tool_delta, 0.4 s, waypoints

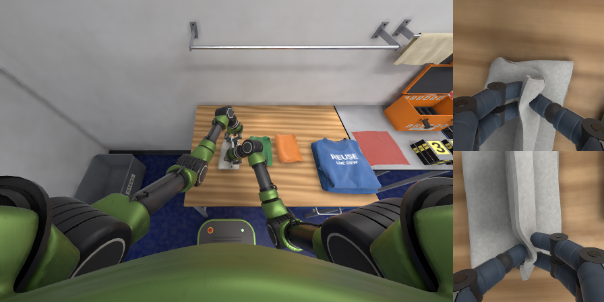R 36 799 388, -4 99 16, 100 5 -2, 3, tips 0 -9 143, 12 10 145, -12 10 145. L 35 799 537, -11 99 0, 99 11 -1, 4, tips 0 9 142, 12 -11 145, -12 -12 145. Base. Head 0 60. Camera 1681, 0 87 50, 100 0 0

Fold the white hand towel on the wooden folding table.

R499525521507501501497t500511495i500491496m500491496 L503524519506500500496t500475485i500522489m500522489 B500500500
